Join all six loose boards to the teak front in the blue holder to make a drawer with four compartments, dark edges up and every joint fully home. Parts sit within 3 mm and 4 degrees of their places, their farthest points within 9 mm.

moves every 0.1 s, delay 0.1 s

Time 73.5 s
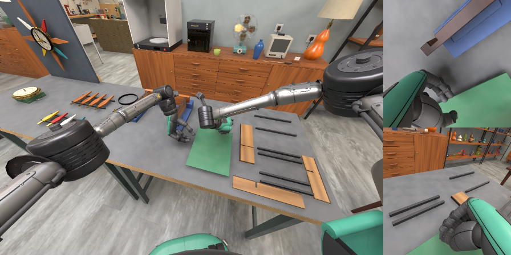C545 R533612366492591542594493533000t515543624i521552626m504549625r488551622l472553609e578528308 L500613350581548466553415507022t515472625i524434625m507435625r490460566l479461560e444554289 E490540

R500516500t501502499i500497499m500501500
R500512500t501502499m500500501
Rm500499500
R500504499i500497499m500499500
hold
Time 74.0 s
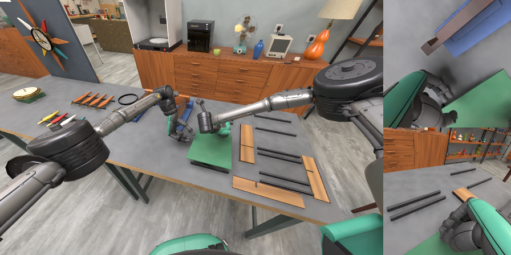C545 R533618366492591542594493533000t515541624i521551626m504549625r488550621l472553609e577531308 L500613350581548466553415507022t515472625i524434625m507435625r490460566l479461560e444554289 E490540

hold
Rt500503499 L506506500
R499503499500500500500 L511512500499500500500
L514512500
L513508500
L512505499
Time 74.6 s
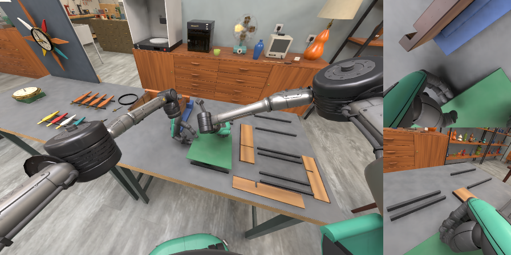C545 R533618366493591542594493533000t515541624i521551626m504549625r488550621l472553609e577531308 L505617349581548465553415508022t515472625i524434625m507435625r490460566l479461560e452554289 E490540

L510502498
L510500498
L509500498
L506500499
hold
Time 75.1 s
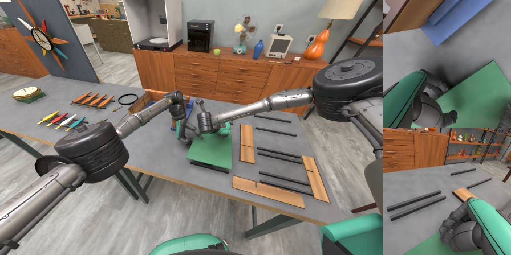C545 R533618366493591542594493533000t515541624i521551626m504549625r488550621l472553609e577531309 L510618348581548466553416507022t515472625i524434625m507435625r490460566l479461560e455554289 E490540

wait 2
Rt501504499i500497499 Lt500495500i500504500m500506500
hold
Lt500495500i500504500m500506500
Ri499497499 Lt500495500i500504500m500506500
Lt500495499i500504500m500501499
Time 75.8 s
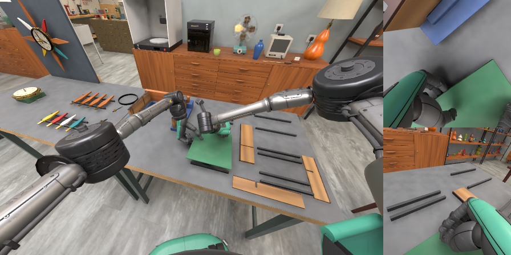C545 R533618366493591542594493533000t515541624i522551626m504549625r488550621l472553609e577531309 L510618348581548466553416507013t515467625i524438625m507440626r490460566l479461560e455554289 E490540

Lt500495500i500505500
L501499500t500495500i500499500
hold
Lt499495500
Ri500497499 Lt500497498i499505499m499503499
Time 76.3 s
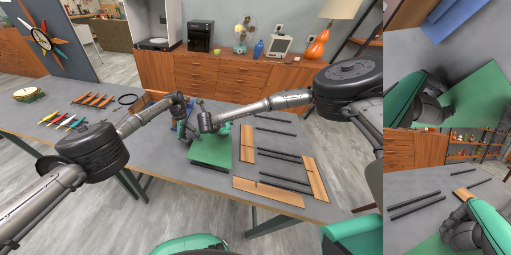C545 R533618366493591542594493533000t515541624i521551626m504549625r488550621l472553609e577531308 L510618348581548466553415508005t515459625i524438626m507439625r490460566l479461560e455554289 E490540

Lt501487494i498510497m499508497r500499498l500499498
Rt500503499 Lt503476488i497516495m499514494r500500497l501500497
Lt504472485i497518493m499516492
Lr500500497l501500497
Lr500500497
Ll501500498
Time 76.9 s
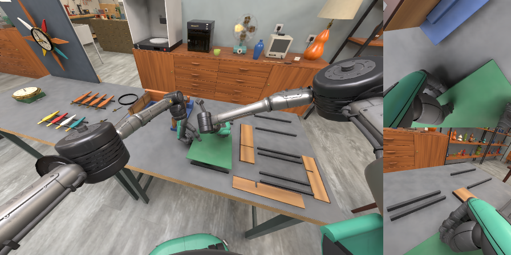C545 R533618366493591542594493533000t515541624i521551626m504549625r488550621l472553609e577531308 L511618348581547466553415508000t515456623i523442625m507442625r490460562l479461556e455555289 E490540

Lr500500497l500500498
Rt501504499 Ll500500498
L500500500500500501500
R501498499 Lt503475486r500499498l500499498
R504488500
R511477502
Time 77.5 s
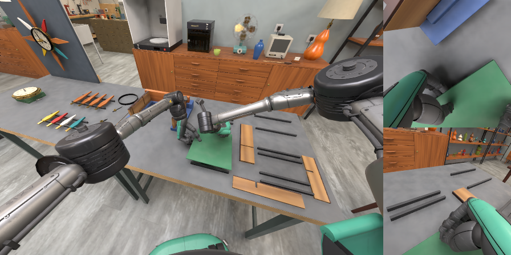C545 R534617366492591541594493533000t515541624i521551626m504549625r488551621l472553609e577530308 L511618348581547466553415508000t515456623i523443625m507442625r490460558l479460553e455554288 E490540

R519468503 Li498513494m498516491r499499498l500499499
R527467504 L500496500
R533470505e535493482 L500491500500500499500
R535474506e534497481 L500489500500500497500t506474487i498513495r500498499l500499499e487496502
R532478506 L499491500500499494500e481498502
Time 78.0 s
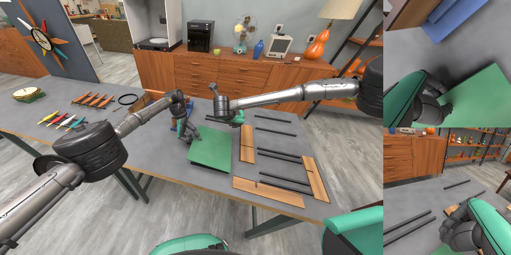C545 R549600368492591542594493533000t515541624i521551626m504549625r488551622l472553609e594523300 L511615348582546466551414508000t513456622i523444624m503442624r490458556l478459551e452554289 E490540

R526482505 L498493500500498490500e478503500
R519486504t500503499 L497494499500498486500e476508497
R512491502 L498494499501498484500
L499493499501498483500t505473486m502513493
R501499500 L499492500501498483500
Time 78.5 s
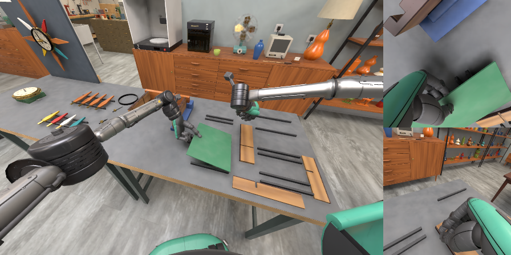C545 R558594370492591542594493533000t515541624i521551626m504549625r488551622l472553609e601522295 L511611348592525469528404508000t515457623i523444625m504444623r490457556l478458551e440558288 E490540

L499492500501498483500
L499493500501498485500t503472485m500511494
L499495499501498487500
L499495499501498489500
L499496500500499491500
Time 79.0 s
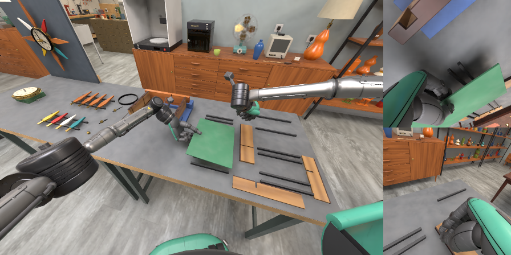C545 R558594370492591542594493533000t515541624i521551626m504549625r488551622l472553609e601521295 L510607348596502473504400507000t515457623i523444625m508444623r490457556l478458551e435563285 E490540

Rt501504499 L500497500500499494500
hold
Li497513494m498510495
hold
hold
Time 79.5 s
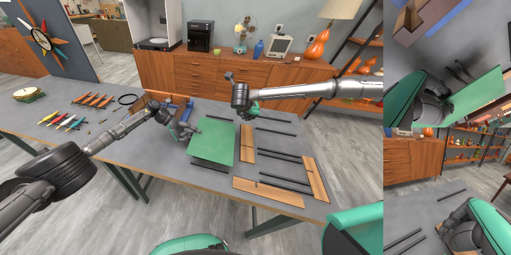C545 R558594370492591542594493533000t515541624i521551626m504549625r488551622l472553609e601521295 L510606348596496474497400507000t515457623i522444624m507444623r490457556l478458551e434565284 E490540

Rt501503499
Ll501501502
Ll501502504
hold
Ll501502503
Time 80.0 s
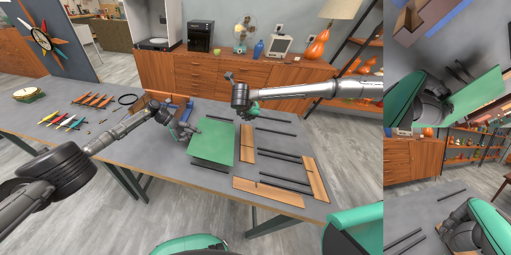C545 R558594370492591542594493533000t515541624i521551626m504549625r488551622l472553609e601521295 L510606348596496474497400507000t515457623i522444624m507444623r490457556l479460554e434565284 E490540

Ll502502502
Ll502502502
Ll502502502
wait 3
B500498501
B500491507
B500478517
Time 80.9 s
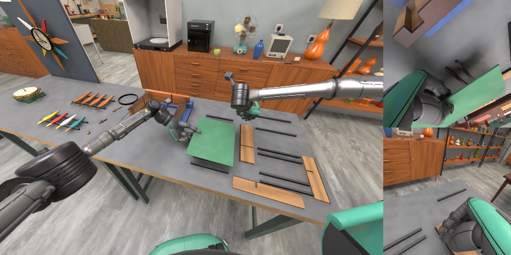C545 R558593370493591542594493533000t515541624i521551626m504549625r488551622l472553609e602522295 L511606348596495474497400507000t515457623i522444624m507444623r490457556l480463557e435565284 E490540

B501466527
B501459532
B501458532
R501500500 L501500500 B501464528
B501475519
